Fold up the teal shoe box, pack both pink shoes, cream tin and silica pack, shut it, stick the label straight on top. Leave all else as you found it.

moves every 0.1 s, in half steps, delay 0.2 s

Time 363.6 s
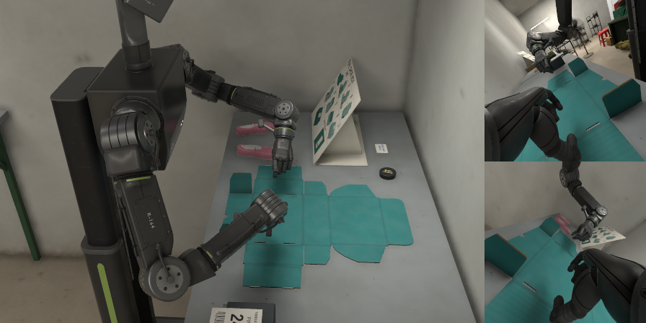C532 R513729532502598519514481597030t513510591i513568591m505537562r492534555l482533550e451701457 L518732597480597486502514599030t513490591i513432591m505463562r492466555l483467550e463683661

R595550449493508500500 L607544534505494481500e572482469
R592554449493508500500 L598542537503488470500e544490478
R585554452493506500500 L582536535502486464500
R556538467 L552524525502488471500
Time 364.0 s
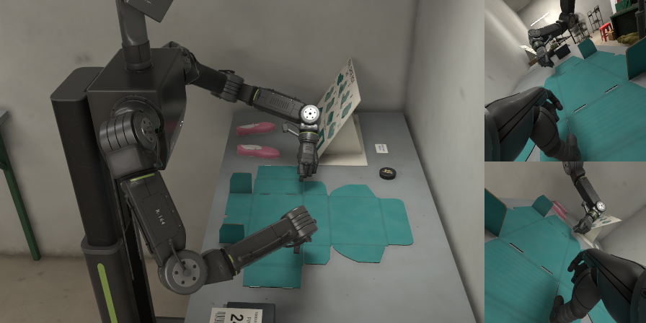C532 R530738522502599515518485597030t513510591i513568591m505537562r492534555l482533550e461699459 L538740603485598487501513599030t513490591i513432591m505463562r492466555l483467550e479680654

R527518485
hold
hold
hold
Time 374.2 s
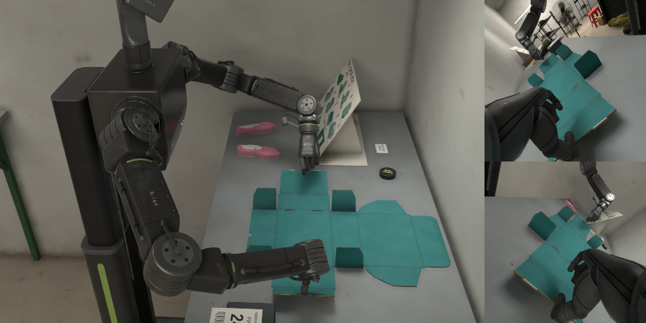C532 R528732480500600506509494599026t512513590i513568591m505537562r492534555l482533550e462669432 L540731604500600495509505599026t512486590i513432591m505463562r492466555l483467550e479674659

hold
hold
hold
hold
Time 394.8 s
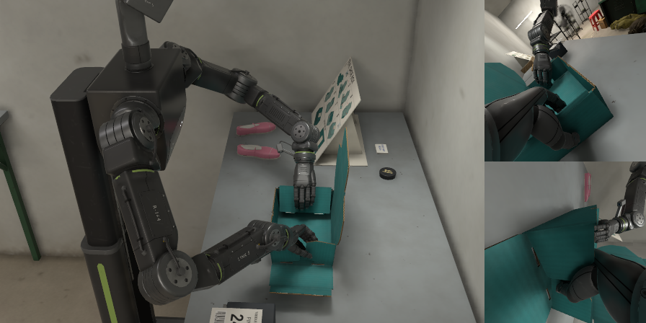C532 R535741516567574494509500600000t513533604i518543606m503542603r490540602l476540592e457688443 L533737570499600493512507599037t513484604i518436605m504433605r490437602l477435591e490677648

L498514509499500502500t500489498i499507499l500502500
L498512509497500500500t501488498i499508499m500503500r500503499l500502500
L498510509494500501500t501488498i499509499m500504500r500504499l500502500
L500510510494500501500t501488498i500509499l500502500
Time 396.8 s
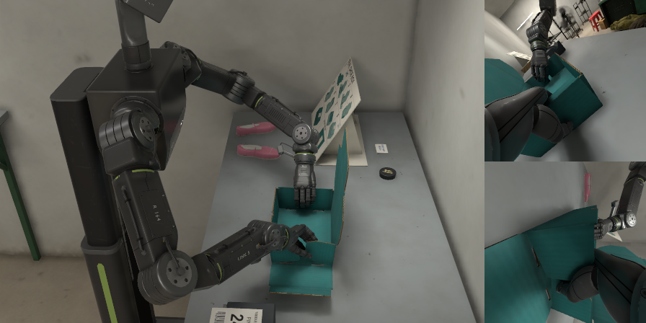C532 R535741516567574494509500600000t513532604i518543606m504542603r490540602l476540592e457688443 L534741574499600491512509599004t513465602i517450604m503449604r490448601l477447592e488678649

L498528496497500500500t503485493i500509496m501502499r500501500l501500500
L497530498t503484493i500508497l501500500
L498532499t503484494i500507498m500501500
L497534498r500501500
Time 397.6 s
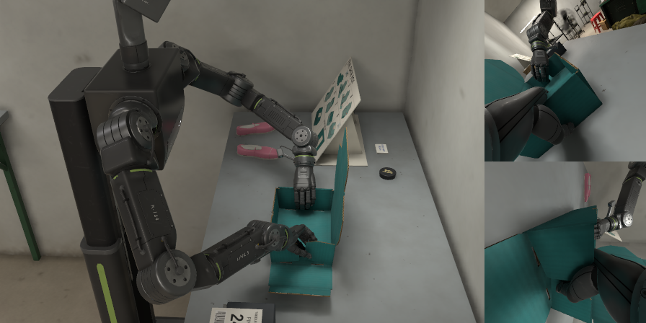C532 R535741516567574494509500600000t513532604i518542606m505542603r490540602l477539591e457688443 L534743573500599488512512599005t513468602i517452604m504450603r489450601l477448591e488680648

hold
hold
R500502503t507530484i497480490m499494497l500499500 L497526500t502485494i500505498
Rt506526487i498482491m499495497l499500500 L497518500t502487495m500499500l500499500
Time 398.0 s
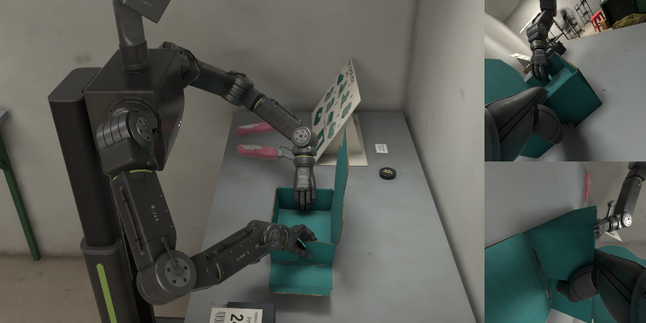C532 R535740516567574494509500600000t513532604i518542606m505542603r490540602l477539591e457688443 L534743573500599488511512599005t513469603i517452604m504450603r489450601l477448591e488680648

R500504503t506522490i498484493m499496498r500497498 L497512500t501489496i500503499
Rt505520492i498486494m500497499 L497506500
R500504500t505518493i499487494m500498499r500498499l501499500 L497504500t501490497i500503499
Rt505517494 L497504500t501491497
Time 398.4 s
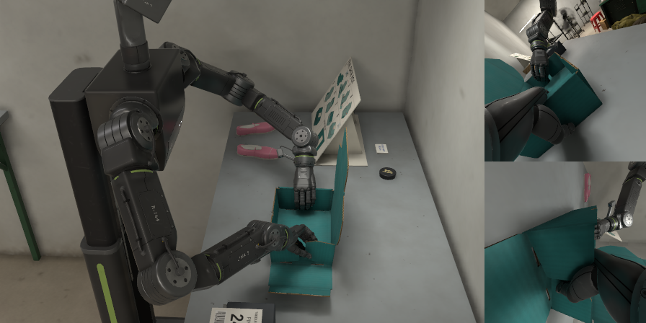C532 R535741516567574494509500600000t513532604i518543606m504542603r489540602l476540592e457688443 L534743573500599488512511599006t513469602i517451604m504449603r489450602l477447591e488679648

Rt505516494i499488495m500499499r501499500 Li500503499
Rt505516494i502489496
Ri502490496 Lt501492497
Rt504516494i502491496 Lm500499501
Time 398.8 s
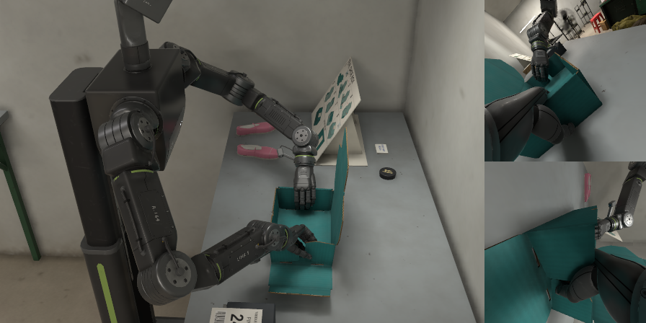C532 R535741516567574493510500600000t513530604i517541605m504541603r490539602l477539592e457688443 L534743573499599488512512599006t513469603i518451604m504449603r489450602l477447591e488679648

Ri499492497 Lt501492498
Rt504515495 Li500502500
Rm500499500l499500500 L497510500t501493498
Ri499490496 L497516500
L497522500t501494498
L497526500l500499500
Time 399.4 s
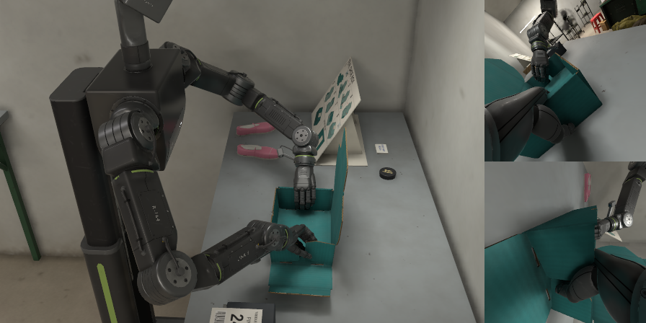C532 R535741516567574494509500600000t513531604i518543606m504542603r490540602l477539592e457688443 L534743573499599488512512599007t513469603i518451604m504448604r489450602l477447591e488679648

L497528500i500501499
L497530500t501494498
L496530502
L498530503
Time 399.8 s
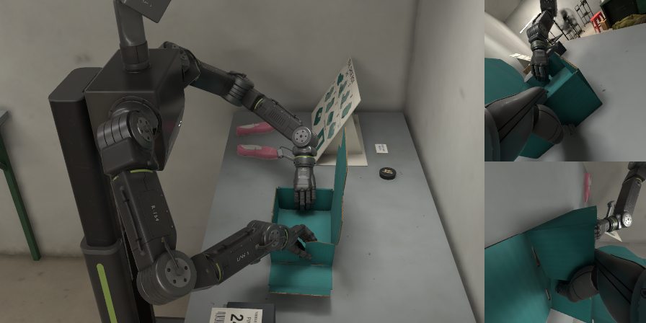C532 R535741516567574494509500600000t513531604i519542606m504542603r490540602l477540592e457688443 L534743573500599488511512599008t513470603i518452604m504448604r489450601l477446591e488680648

hold
hold
Lm500499500
hold
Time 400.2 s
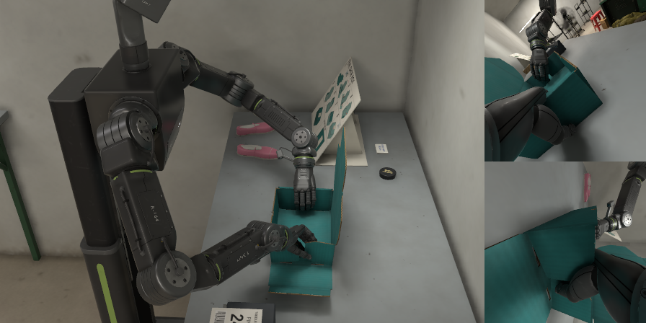C532 R535741516567574494509500600000t513531604i519542606m504542603r490540602l477540592e457688443 L534744573501599488511511599008t513471603i518452603m504448604r489451601l476446591e488680648

hold
R500500503t501507498i499496499r500499500l501500500 L496526502506500505500t501487496i500503499m500502499
R500498503t499500500i500499500m500499500r500499500l500501500 L496522502516500502500t502482493i500506498m500503499r500501500
R502494501t500499500i500501500m500501500r500501500 L496520499523502503500
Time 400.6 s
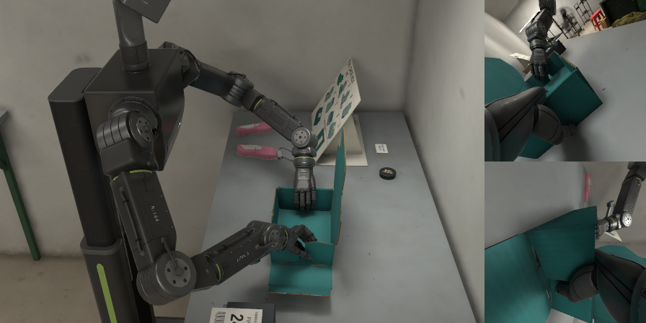C532 R535741516567574494509500600000t513531604i519542606m504542603r490540602l477540592e457688443 L534744573501599488511511599009t513471603i518452603m504448604r489451601l476446591e488680648

R502488501t500498500i500501500m500502500r500502500l499502500 L497518498523502503500m500502499
R501460498t500499500i500502501m500503500r500503500l500503500 L497516498518502503500t502484494i499507498
R500432500t500499499i500506501m500504500r500504500l500503500
R500412500t499493499i501515499m500510501r500515501l499512501 L496514499
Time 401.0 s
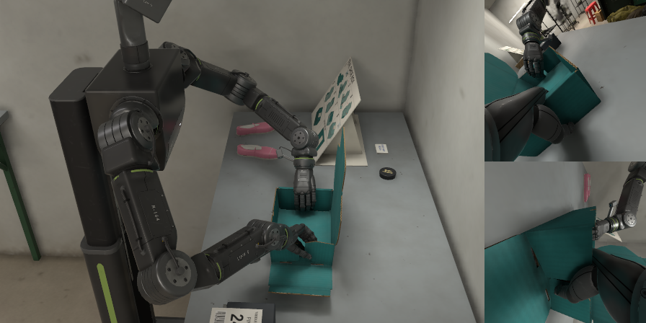C532 R535740516567574494509500600002t514528605i519543606m504543603r490540602l477541592e457688443 L534744573502600500512500599005t513468602i518451604m504450603r489450602l476446591e490678647

R498410496500500503500t499488499i499518499m500513501r500516500l500520500
R485420471503500515500t499483500i499521499m500517501r500519500l499519500
R470434444505500529500t500482500i499518500m500518501r500518499l500519500
R464454422507502540500t500483500i500515500m500519501r500519499l500518499
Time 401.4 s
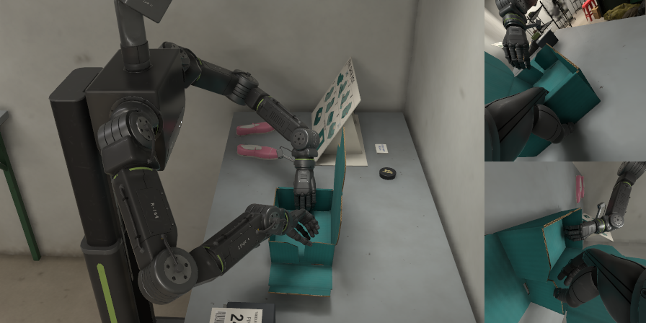C532 R535726516567574494509500600018t513522604i519554605m504552604r490553603l476552593e458683439 L534744573502600504512496599005t513468603i517451604m504450603r489450602l477446591e491678646

R466472413509502544500t500490500i500509500r500512500
R478484407510502546500t500496500r500507500l501507498
R490492401512500544500
R498512395517498541500t500501500
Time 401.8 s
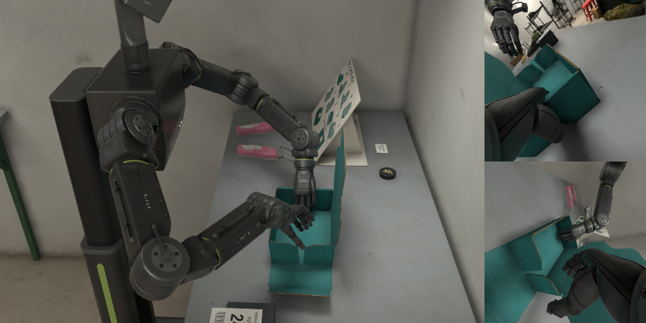C532 R529717505550586496510498599058t513503604i518574605m504573606r490574602l476575592e456669430 L534744573502600504512496599005t513468603i517451604m504450603r489450602l477446591e491678646

R497534389522496537500
R490556389529496535500l500499500
R481568390530496533500
R473574394531496532500l501499501
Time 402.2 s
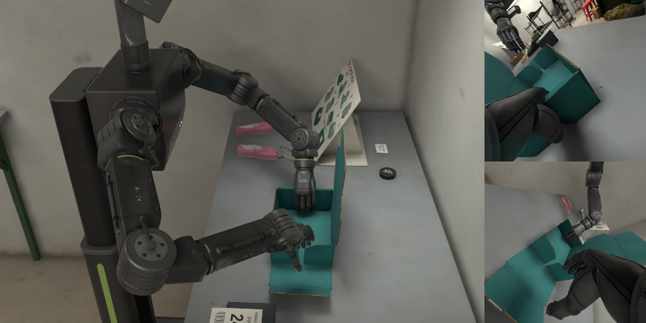C532 R526719487527596505510492599060t513503604i518575605m504576606r490576602l477577591e452661426 L534744573502600504512496599005t513468603i517451604m504450603r489450602l477446591e491678646

R470572404528496529500
R477552435520498520500
Rl500501500
hold
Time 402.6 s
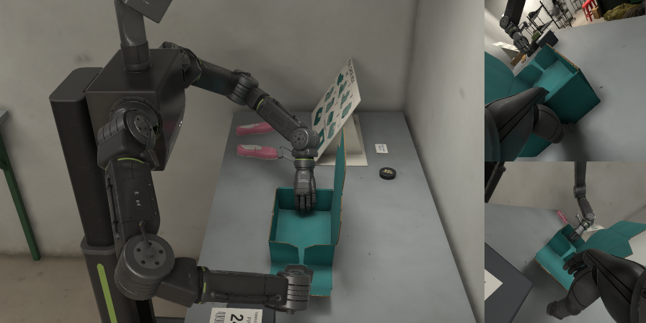C532 R521731468508597525511474596060t513503604i518575605m504576606r490576602l477576591e451666427 L534744573502600504512496599005t513468603i517451604m504450603r489450602l477446591e491678646

hold
hold
hold
hold
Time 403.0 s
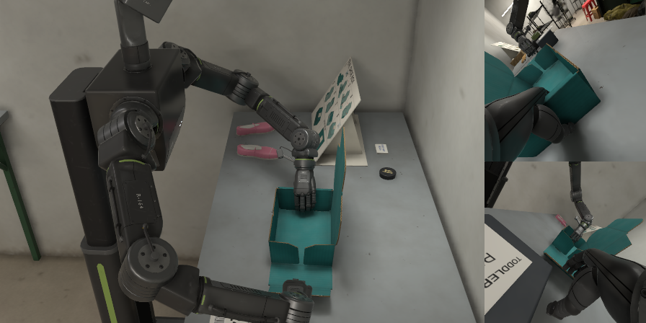C532 R520734465503596529512471595060t513503604i518575605m504576606r490576602l477577591e452668428 L534744573502600504512496599005t513468603i517451604m504450603r489450602l477446591e491678646

hold
R502502501
hold
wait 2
R499524502
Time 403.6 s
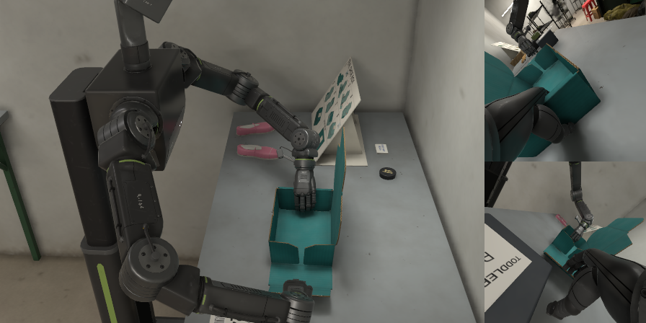C532 R520735465503596529512471595060t513503604i518575605m504576606r490576602l477577591e453668428 L534744573502600504512496599005t513468603i517451604m504450603r489450602l477446591e491678646

R498546506
R499538517506500499500
R502512530511500499500
R502494537511500499500
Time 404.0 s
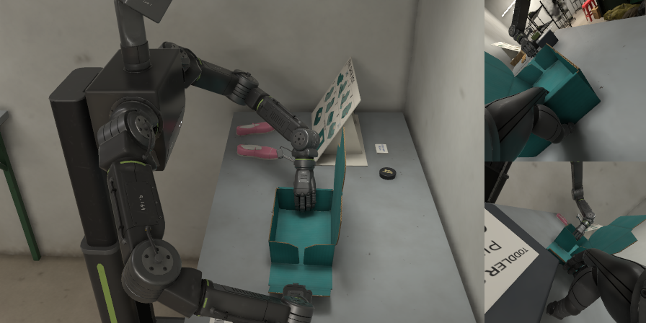C532 R520740465503596529512471595060t513503604i518575605m504575605r490576602l477577591e453671430 L534744573502600504512496599005t513468603i517451604m504450603r489450602l477446591e491678646

R504490541m499506500
R503490542i500503500m499508501r500503500
R505494546m499510501 Lt502483493m500501500r500502499
R506504555i500504499m499511501r500504499e511502506
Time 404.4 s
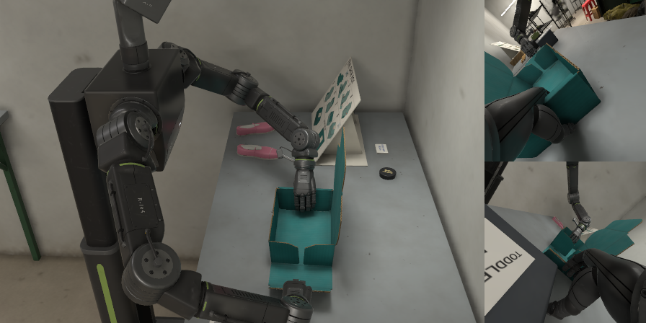C532 R520737469505593536512464593055t513503604i518573606m504569604r490573602l477577591e453672431 L534744573502600504512496599005t513469603i517452604m504450603r489451602l477446591e491678646

R507510560496498502500i500501500m500510502e514506508
R507510560503498502500r500500499
R507486550516500499500i500499500m500500501r500499500
R505470552531500496500
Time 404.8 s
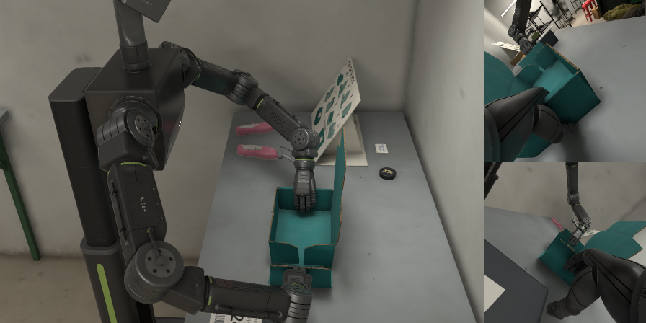C532 R521737478504593536511464593063t513503604i518577605m503580605r490577602l477577591e454673431 L534745573501600504512496599005t513468603i517452604m504450603r489451601l477446591e491678646

R505466559539500495500m500499500
R508470559539500495500
R506478558532500497500m500501500
R504484554528500496500
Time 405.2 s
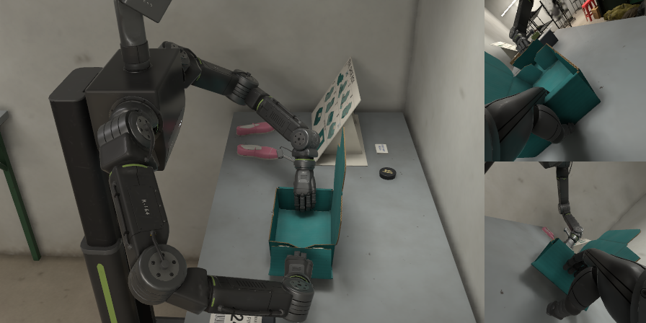C532 R523732488506585553510447584060t513503604i518575605m503576606r490576602l477577591e455676433 L534745573502600504512496599005t513468603i517452604m504450603r489451601l477446591e491678646

R505486552525500497500
R505490556m500503500e511520519
R507492560508500499500e513512515
R505494562
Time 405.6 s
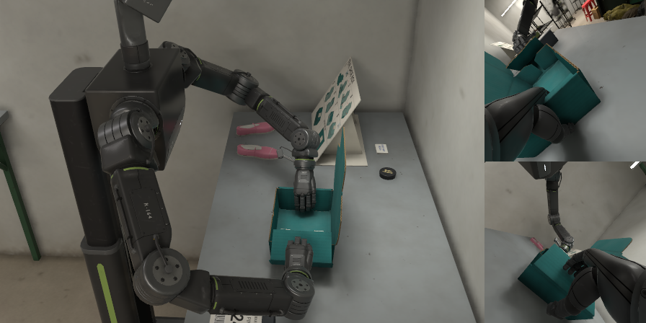C532 R524729498508574566509433574060t513503604i518575605m503576606r490576602l477577591e455682437 L534745573502600504512496599005t513468603i517452604m504450603r489451601l477446591e491678646

R505494562497500500500
R508494562480500503500m501500500
R508494562461500505500m500499500
R506500558450500507500m500498500
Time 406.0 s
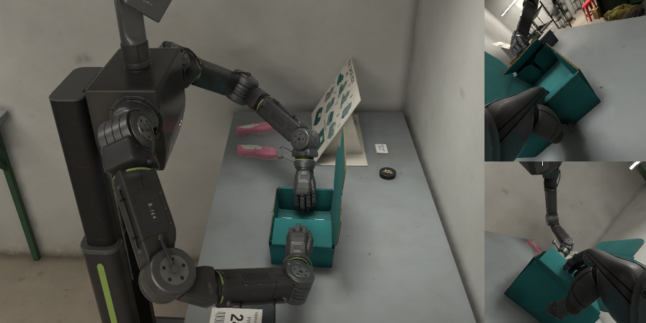C532 R525727509508574567509433573061t513503604i518576605m503578605r490576602l477577591e458684440 L534745573502600504512496599005t513468603i517452604m504450603r489451601l477446591e491678646

R507504550448500505500
R504504534465500503500m500498500
Rm500498500
Rm500498500
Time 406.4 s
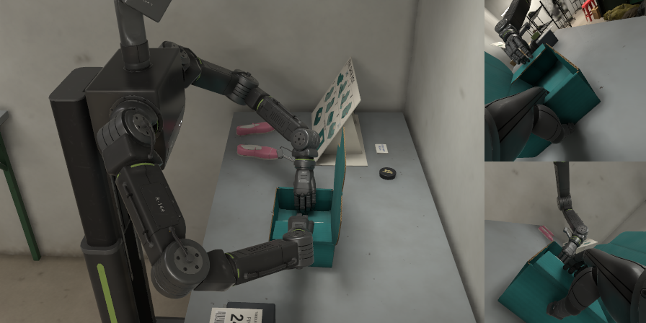C532 R526728518504590543511457590061t513503604i518576605m503577605r490576602l477577591e465679439 L534745573502600504512496599005t513468603i517452604m504450603r489451601l477446591e491678646

hold
hold
R503508502490500500500i500494500m500495500r500494500l500495501
R504514505480500503500e526482502
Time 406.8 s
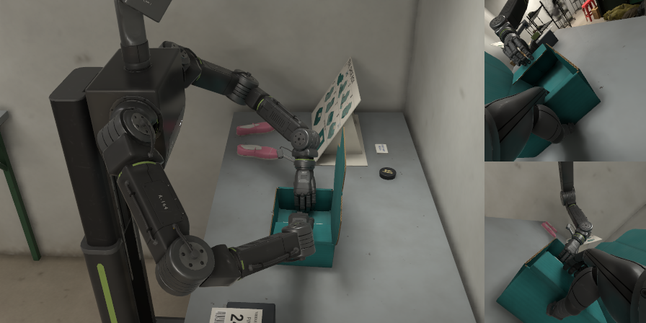C532 R526728519504592539511460591061t513502604i518576605m503576605r490576602l477577591e467677439 L534745573502600504512496599005t513468603i517452604m504450603r489451601l477446591e491678646

R504518505473500502500i500494500m500495500r500494500l499495501
R503520502472500504500t500509500i500497500m500499500r500496500l499497500
R500522500473500502500t500511500m500501500
R501524498475500503500i500496500m500499500r500497500l500497500
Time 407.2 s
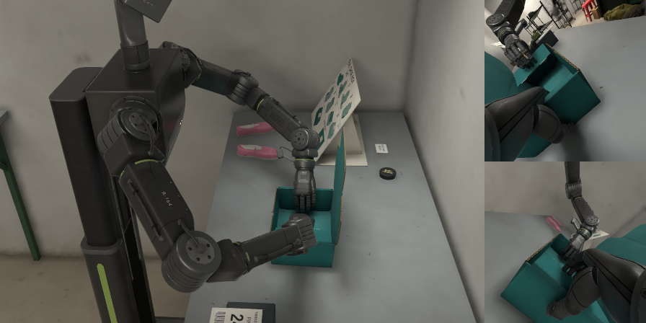C532 R527731519503596529511471595056t513502604i518571605m503572605r490570602l477572592e470675440 L534745573501600504512496599005t513468603i517452604m504450603r489451601l477446591e491678646

R500524500478500503500t500508500i499494500m500497500r500497500l500497500
R501524498482500504500i499494500m500496500r500497500l500496500
R500524497486500502500t500508500i499495500m500496500r500497500l500496500
R499522494487500500500t501509500i500495500m500496500r500497500l500497500
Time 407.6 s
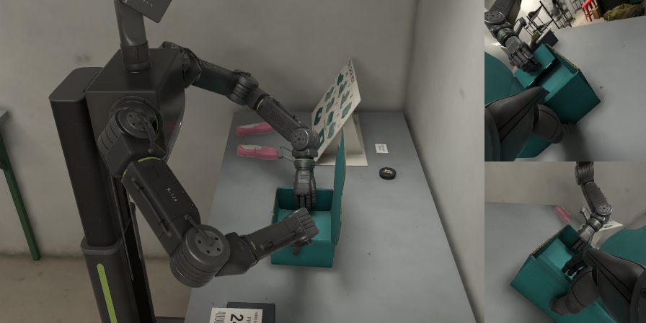C532 R527735519501599514512486598047t513509604i518567605m503571605r490566602l477568592e474673441 L534745573502600504512496599005t513468603i517452604m504450603r489451601l477446591e491678646

R498520496490500500500t501510499i500495500m500496500r500496500l500497500
R498518496492500501500t501511498i500494499m500496499r500496500l500497500
R498516496t500512498i500493499m500495499r500496500l500496500
R499516494t500512498i500493499m500495499r500496500l500496500
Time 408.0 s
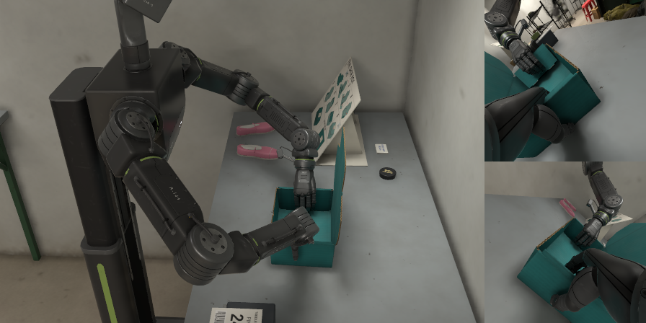C532 R527738517501600507512493599036t513515604i517562605m503566605r490562602l477564592e476673442 L534745573502600504512496599005t513468603i517452604m504450603r489451601l477446591e491678646

R498514493503500500500t500512498i500493499m500496500
R498514493t501513498i500492499m500496500r500497500l500497500
R499512492506500499500t501514497i500491498m500497500r500497500
R499510492506500499500t501514497i500490498m500496500l500497500
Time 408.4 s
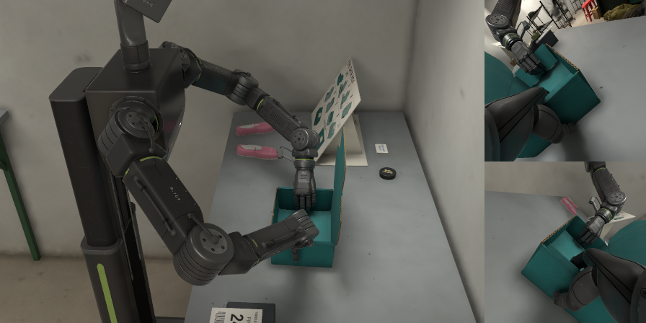C532 R527740516500600506512494599027t512520603i517558604m503561604r490558602l477560592e476673443 L534745573502600504512496599005t513468603i517452604m504450603r489451601l477446591e491678646

R499510492t501515496i500489497m500496499r500497499l500497500
R498510493t501515496i500487497m500495499r500496499
R498510493t501514496i499486497r500495499l500498500
R498508493t501514496i499486496m500495499
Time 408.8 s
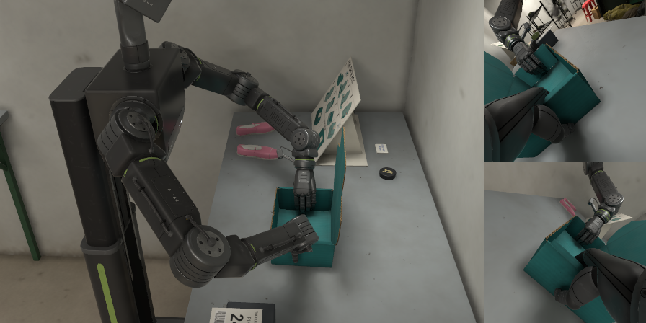C532 R527741515501600508512491599019t513525603i518556604m503558604r490557602l477557592e475674442 L534745573502600504512496599005t513468603i517452604m504450603r489451601l477446591e491678646

R498508493t501515496i499485496m500495499r500496499l500498500
R498508493t502515496i500485495m500494499r500495499l500497500
Rt502516495i500484494m501494498
Rt502517494i499483494m501493498r501495498l500497500
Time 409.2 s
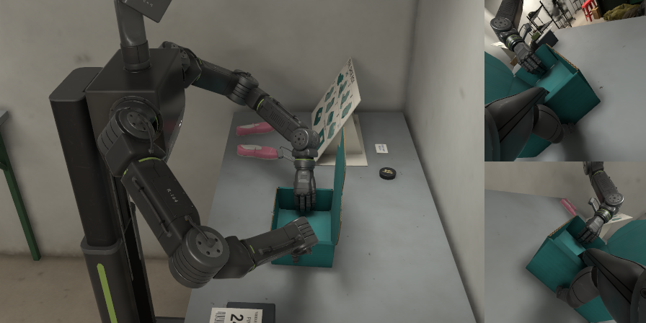C532 R526741514501600509512491599012t512530602i517554605m503555604r490555602l477555592e474674442 L534744573502600504512496599005t513468603i517452604m504450603r489451601l477446591e491678646

Rt502518493i499482493m500493497r501494498
hold
Rt502519492i499482493m500493497l501497499
hold
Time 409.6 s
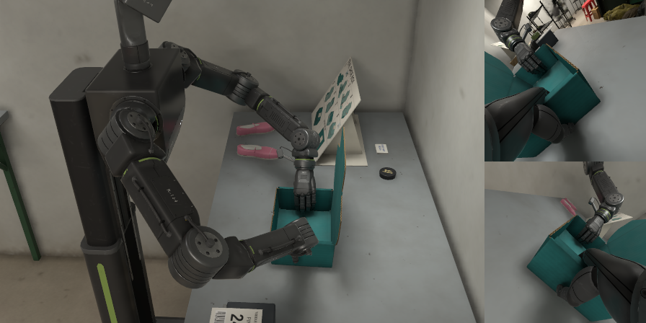C532 R526742513501600508512492599008t513531602i518552605m503553604r490552601l477552592e474674441 L534745573502600504512496599005t513468603i517452604m504450603r489451601l477446591e491678646

R499508502503500500500t502517493i499486495m501494498
R502512504507500500500t502513495i502489496m500496498r500496499
R504516505508500499500t502510497i502491497m500497499l500499500
R501524506t501508498i500490496m500498499r500497499
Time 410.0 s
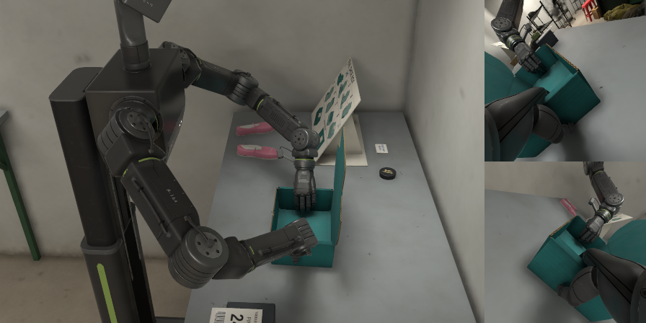C532 R526742514501600509511491599007t512531602i516551605m504552604r490552601l477551592e474674441 L534744573502600504512496599005t513468603i517452604m504450603r489451601l477446591e491678646

R501528506t501507499
R499528504i499493498m500501500r500499500
R499528502t501511497i500497500r500502501
R499528502t501511496i500499500m500502501r500502501
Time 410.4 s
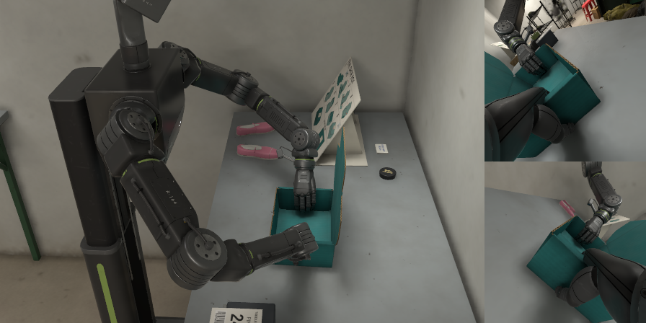C532 R527743514502599512511488599008t513528603i517547603m503550603r490549600l477551592e473676442 L534744573502600504512496599005t513468603i517452604m504450603r489451601l477446591e491678646

R499530502
R499532502t501510497
hold
R497528500
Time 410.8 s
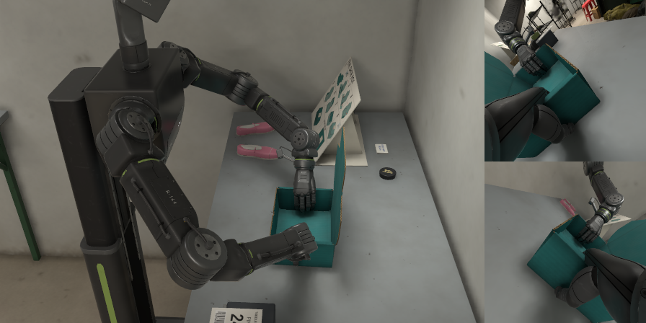C532 R527744514503599511511489599009t513527603i517546603m503552604r490551601l476550592e473676443 L534744573502600504512496599005t513468603i517452604m504450603r489451601l477446591e491678646

R497528500i500501500
hold
hold
hold
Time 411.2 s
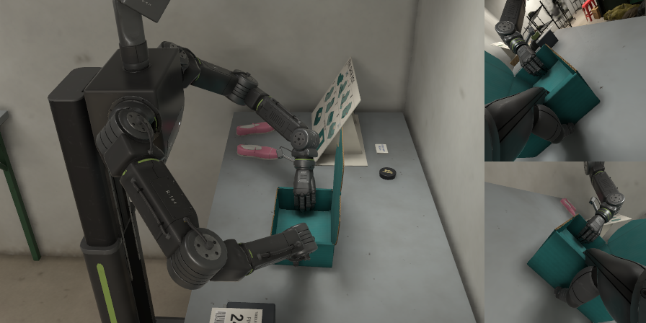C532 R527744514504599511511489599010t513527603i517546603m503552604r490551601l476550592e473676443 L534744573502600504512496599005t513468603i517452604m504450603r489451601l477446591e491678646

hold
Rt500510497
hold
hold
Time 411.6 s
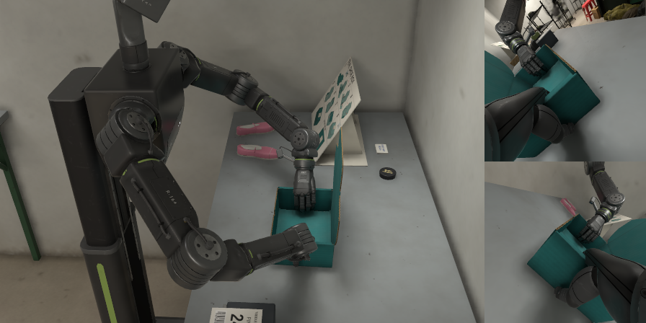C532 R527744514504599511511489599010t513527603i517547603m503552604r490551601l476550592e473676443 L534744573502600504512496599005t513468603i517452604m504450603r489451601l477446591e491678646

hold
hold
hold
hold
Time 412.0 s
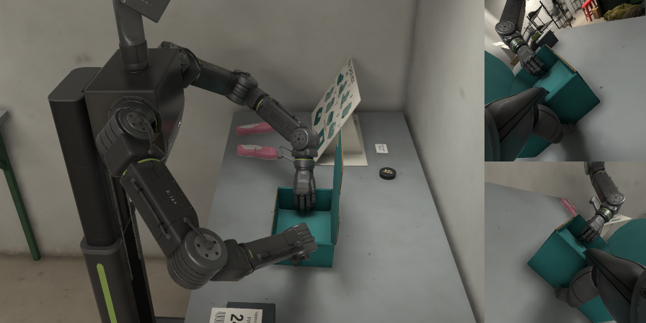C532 R527745514504599511511489599010t513527603i517547603m503552604r490551601l476550592e473676443 L534744573502600504512496599005t513468603i517452604m504450603r489451601l477446591e491678646

hold
hold
hold
hold
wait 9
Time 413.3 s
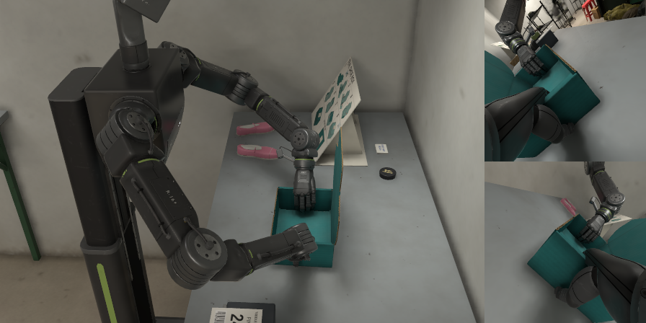C532 R527745514504599511511489599010t513527603i517547603m503552604r490551601l476550592e473676443 L534744573502600504512496599005t513468603i517452604m504450603r489451601l477446591e491678646

hold
hold
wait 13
Lt504484494r501501500
hold
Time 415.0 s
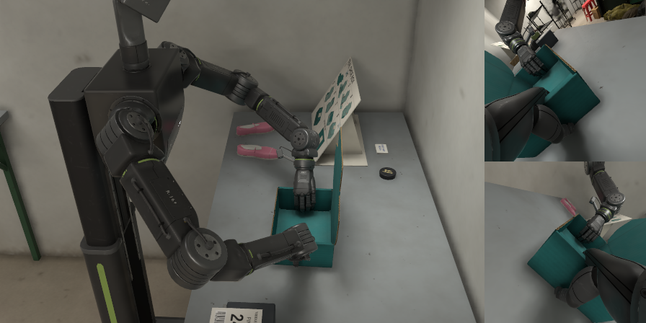C532 R527745514504599511511489599010t513527603i517547603m503552604r490551601l476550592e473676443 L534744573502600504512496599005t513468603i517452604m504450603r489450602l477446591e491678646

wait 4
R497524500495502506500 L497512500t503485494r500502499
R496520502485502506500t501516495i500497499m500498499r500499500 L497508500t501493498i500503499m500501500r500501500
R498518503481500508500t502518494i500495499l501499500e524488511 L497506500t500501500i500499500m500499500r500499500
R496518505487500507500m500497499 Lt500501500l500499500
